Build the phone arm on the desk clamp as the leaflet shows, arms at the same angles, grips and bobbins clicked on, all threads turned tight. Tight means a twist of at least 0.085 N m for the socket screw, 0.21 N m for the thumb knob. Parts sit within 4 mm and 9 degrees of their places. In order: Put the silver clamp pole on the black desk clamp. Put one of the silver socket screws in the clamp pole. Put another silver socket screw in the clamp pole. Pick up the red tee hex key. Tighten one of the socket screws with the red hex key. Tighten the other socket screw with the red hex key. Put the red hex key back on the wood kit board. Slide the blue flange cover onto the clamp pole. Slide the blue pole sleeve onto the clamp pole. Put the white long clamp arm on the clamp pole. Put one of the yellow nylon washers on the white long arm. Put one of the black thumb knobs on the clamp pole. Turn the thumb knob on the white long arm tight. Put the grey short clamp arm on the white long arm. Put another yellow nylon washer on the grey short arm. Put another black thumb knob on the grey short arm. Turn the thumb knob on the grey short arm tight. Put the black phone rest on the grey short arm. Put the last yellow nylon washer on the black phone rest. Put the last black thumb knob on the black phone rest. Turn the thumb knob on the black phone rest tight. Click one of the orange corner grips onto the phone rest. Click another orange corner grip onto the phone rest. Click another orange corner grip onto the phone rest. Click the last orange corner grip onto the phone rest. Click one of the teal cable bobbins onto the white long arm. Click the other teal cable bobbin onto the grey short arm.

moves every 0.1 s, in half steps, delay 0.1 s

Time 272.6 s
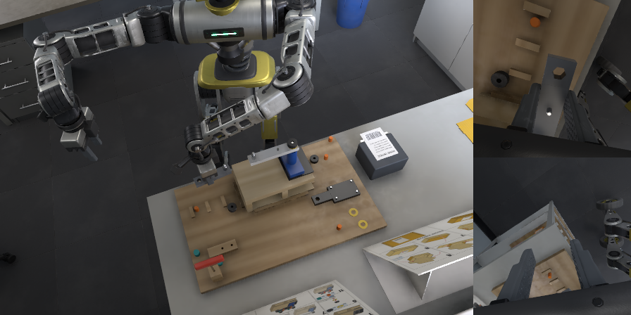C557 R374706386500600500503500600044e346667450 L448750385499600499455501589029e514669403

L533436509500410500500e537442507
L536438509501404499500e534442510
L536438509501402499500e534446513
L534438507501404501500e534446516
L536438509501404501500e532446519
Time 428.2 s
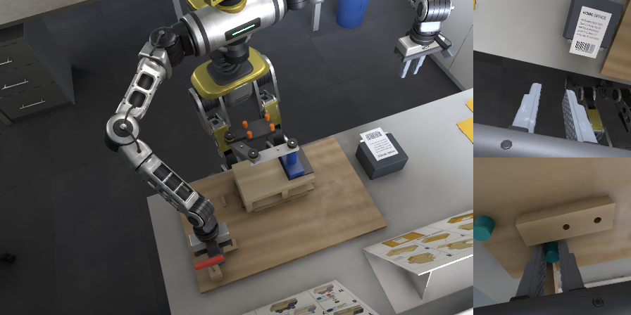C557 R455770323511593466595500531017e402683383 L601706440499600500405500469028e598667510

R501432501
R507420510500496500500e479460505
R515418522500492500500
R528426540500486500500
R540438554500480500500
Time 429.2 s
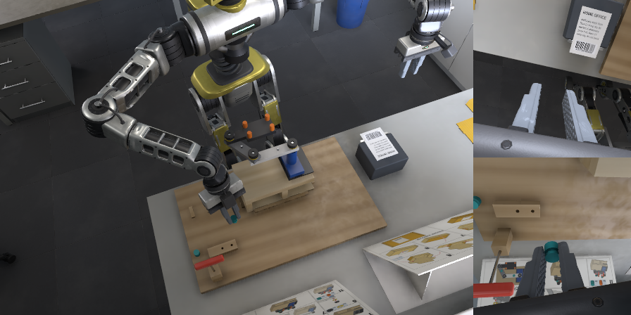C557 R471737346520593470582501557017e394669386 L601706440499600500405500469028e598667510

R556456580500470500500
R555456579503472500500
R556456578503472500500
R556456578500470500500
R555456579500470500500e537470493
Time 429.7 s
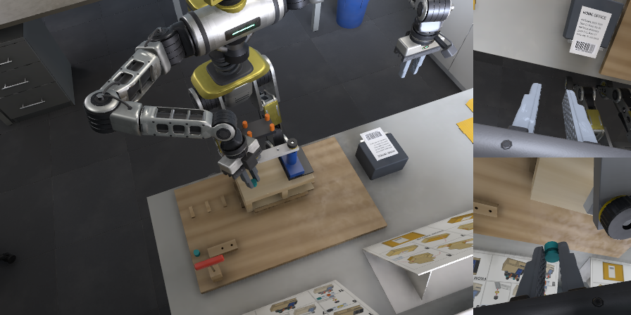C557 R484726365526594476566500575017e399663385 L601706440499600500405500469028e598667510

R555456579500470500500e544466494
R555458576500472500500e547470494
R547468567501476499500e542478496
R537480554501480499500
R525492537501486499500
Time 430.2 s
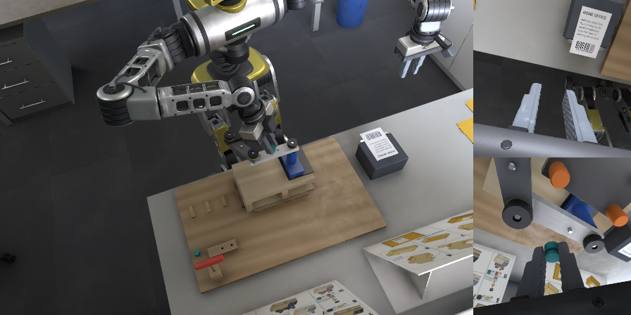C557 R500714387532593484543501590017e411655383 L601706440499600500405500469028e598667510

R515500522500492500500
R507504510
hold
hold
hold
R500506500
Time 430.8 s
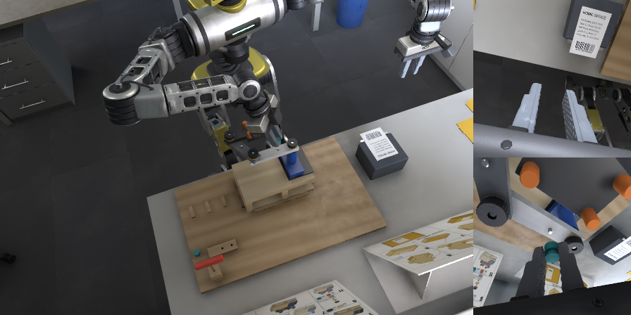C557 R503714391533593486538501593017e415654383 L601706440499600500405500469028e598667510

R500512500501500501500
R500522500
R501530499
R500530500
R500524500
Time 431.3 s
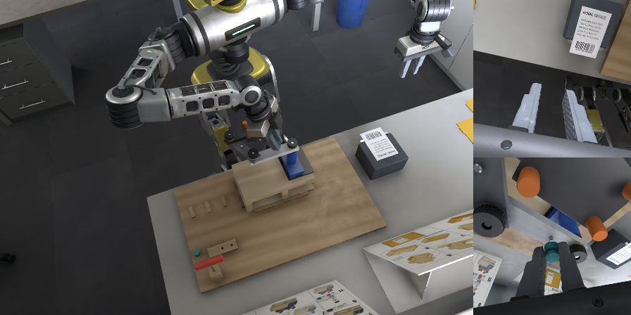C557 R503720391532594487538500593017e416656382 L601706440499600500405500469028e598667510

R500520500
R500520500
R500516500
R500518500
hold
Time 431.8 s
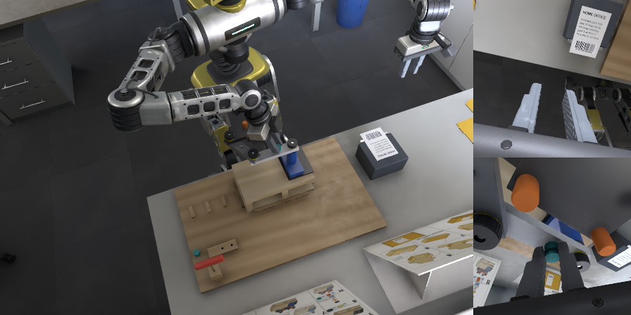C557 R503723391533593486538501593017e416658382 L601706440500600500405500469028e598667510

hold
R500510500
R500506500
R500500500
R500494500
hold
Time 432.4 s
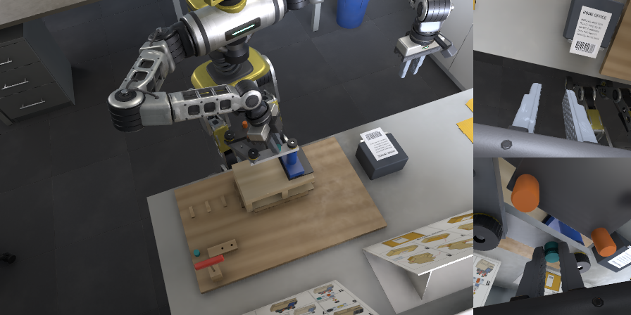C557 R503723391533593486538500593017e416658382 L601706440499600500405500469028e598667510

hold
hold
hold
R500492500501500499515
hold
hold
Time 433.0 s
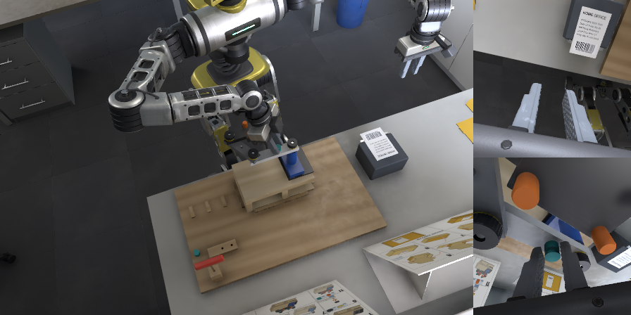C557 R503722391533593487538499593032e416658382 L601706440499600500405500469028e598667510

hold
R499494501
R499478501
R497454500e495474509
R497434497499502501500
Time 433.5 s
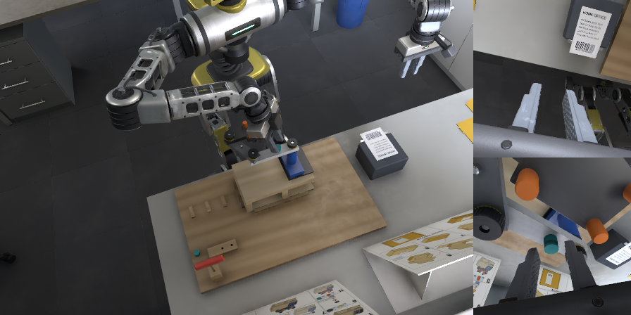C557 R503718391533594487538499593032e415657382 L601706440499600500405500469028e598667510

R490432490501510501500
R478450479503522503500
R464484463504538504500
R448520448506554505500
R436546440506566508500e470512502
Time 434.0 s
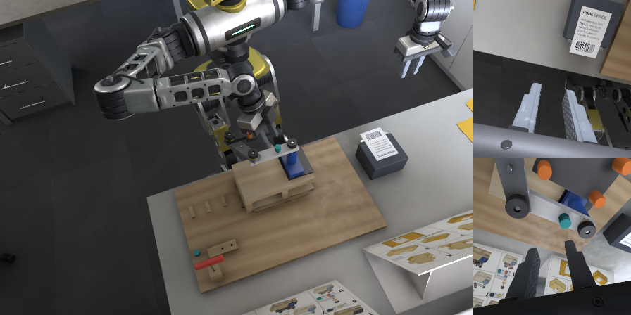C557 R497707385528595483557499582032e411651385 L601706440499600500405499469028e598667510

R430558437509570508500e473514502
R429560436507572507500
R429560436509572505500
R430558437510572504500
R430558440511572502500
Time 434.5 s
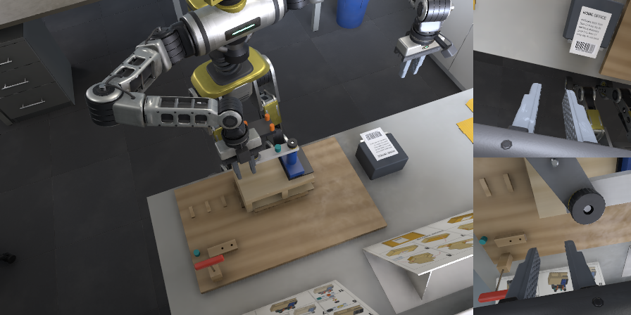C557 R478722368508597479595498530032e403656385 L601706440499600500405500469028e598667510

R430558440510572501500
R432560441510572501500
R433560440510572498500e487520502
R433558440508572497500e487522502
R436556440508572494500e487526502
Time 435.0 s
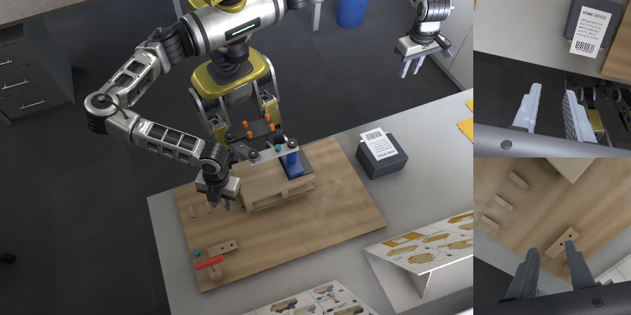C557 R461737353497599487595499469032e398664386 L601706440499600500405500469028e598667510

R436558442508570494500
R437560441507570493500
R440560441507568493500
R446562449507560493500
R461564460503546494500
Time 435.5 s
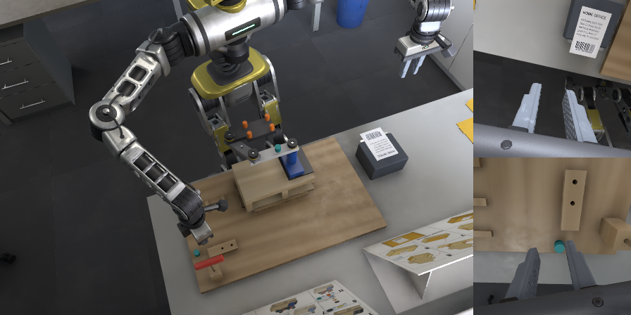C557 R442755336498600498550500413032e396672385 L601706440499600500405500469028e598667510

R475556474501530496500
R488544486501514499500
R496528496500506500500
hold
hold
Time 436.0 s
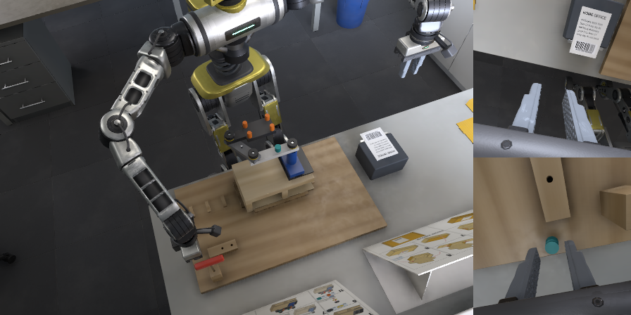C557 R437767331500600501531500405032e400680384 L601706440499600500405500469028e598667510

hold
R500500500
R500508500
R500518500499498501500
R500526500
R500526500
